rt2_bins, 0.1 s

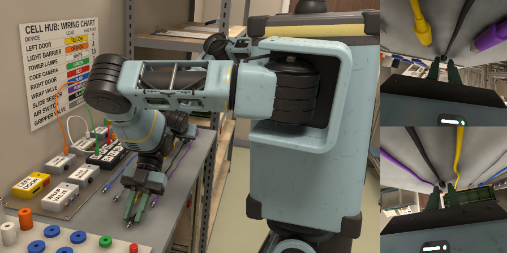R 413 -273 22, 14 -75 -64, 98 18 0, 20. L 322 245 19, -11 76 -64, -99 -15 0, 20. Base. Camera -64 846 546, 35 -86 -36, -91 -40 6

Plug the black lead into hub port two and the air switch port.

0 128 128 127 128 128 128 208 128 128 127 128 128 128 208 128 128 128
